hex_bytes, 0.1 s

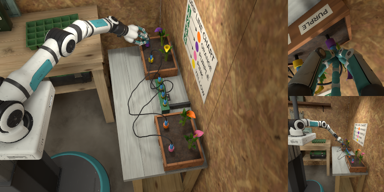R -17 1206 1170, 71 67 21, 64 -74 19, 10, tips 0 -10 146, 9 -2 146, 8 12 148, -9 11 147, -10 -2 146. Base. Camera 1342, -2 84 54, 100 2 0

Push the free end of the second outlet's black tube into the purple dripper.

8017DA80F800800800FFF8008008008008008007FE7F07FE80D7FD7FE800800800800800800
